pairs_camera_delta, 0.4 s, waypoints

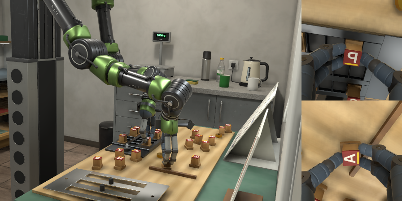R 54 191 1074, -4 99 16, 22 17 -96, 20, tips 0 -20 145, 12 18 147, -12 17 147. L -15 144 1258, -4 97 24, -34 21 -92, 19, tips 0 19 145, 12 -16 146, -12 -17 146. Base. Camera 442, 5 -98 -19

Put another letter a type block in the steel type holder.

R: position x=+0 y=-12 z=-2 grip=-16 thumb thumb_x=+0 thumb_y=+14 thumb_z=-5 index index_x=+0 index_y=-10 index_z=-3 middle middle_x=+0 middle_y=-12 middle_z=-4 | L: position x=+1 y=+0 z=+0 rotation rx=+0.1 ry=+0.0 rz=+0.1 grip=-1 thumb thumb_x=+0 thumb_y=+1 thumb_z=+0 index index_x=+0 index_y=-1 index_z=+0 middle middle_x=+0 middle_y=-1 middle_z=+0 | base forward=+0 left=+0 turn_left=+0.0
